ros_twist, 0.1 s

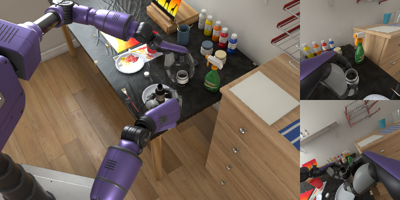R 668 463 203, -33 82 -47, 93 38 0, 39, tips 26 49 217, 41 113 219, 11 115 219, -17 75 98, -39 73 89. L 734 742 39, 29 -41 -86, -81 -58 0, 63, tips 26 -37 217, 41 -125 219, 10 -125 219, -17 -73 98, -38 -73 89. Camera 865 -407 1339, -17 58 -80, 97 22 -5

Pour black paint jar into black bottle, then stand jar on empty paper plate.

right_twist: {linear: {x: 0.000, y: 0.000, z: 0.000}, angular: {x: 0.00, y: 0.00, z: 0.00}}
right_gripper: {position: 0.024}
right_thumb: {thumb_x: 0.000, thumb_y: 0.000, thumb_z: 0.000}
right_index: {index_x: 0.000, index_y: 0.000, index_z: 0.000}
right_middle: {middle_x: 0.000, middle_y: 0.000, middle_z: 0.000}
right_ring: {ring_x: 0.000, ring_y: 0.000, ring_z: 0.000}
right_little: {little_x: 0.000, little_y: 0.000, little_z: 0.000}
left_twist: {linear: {x: 0.000, y: 0.001, z: 0.030}, angular: {x: 0.00, y: 0.00, z: 0.00}}
left_gripper: {position: 0.048}
left_thumb: {thumb_x: 0.000, thumb_y: 0.000, thumb_z: 0.000}
left_index: {index_x: 0.000, index_y: 0.000, index_z: 0.000}
left_middle: {middle_x: 0.000, middle_y: 0.000, middle_z: 0.000}
left_ring: {ring_x: 0.000, ring_y: 0.000, ring_z: 0.000}
left_little: {little_x: 0.000, little_y: 0.000, little_z: 0.000}
